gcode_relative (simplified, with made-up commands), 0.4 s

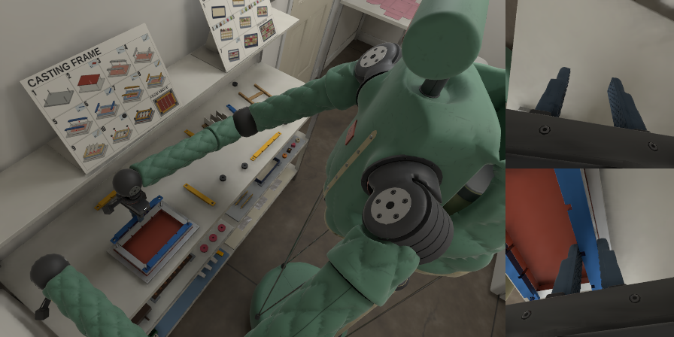R 772 44 917, -1 0 -100, 91 -42 0, 20. L 844 360 935, 0 0 -100, 96 -28 0, 46. Base. Camera 389 625 2027, 1 -63 -78, -98 -15 12

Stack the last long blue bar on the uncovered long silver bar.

T1 G91 G1 X-0.6 Y0.1 Z-5.8 A0.0 B0.0 C0.0 S0.0
